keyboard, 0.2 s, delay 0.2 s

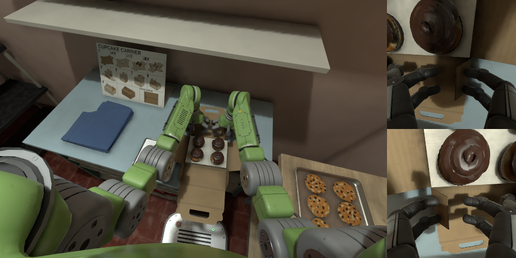R 151 734 449, -13 99 2, -98 -14 15, 40, tips 19 -28 131, 18 28 130, -18 28 130, -18 -28 131. L 20 734 471, 13 99 -3, -98 14 16, 40, tips 18 29 131, 18 -28 131, -18 -28 131, -18 28 131. Base. Head 8 57. Camera 761, 0 84 54, 100 0 0

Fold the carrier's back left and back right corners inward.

R> a1 f8 w1 x1 L> d1 f9 x1
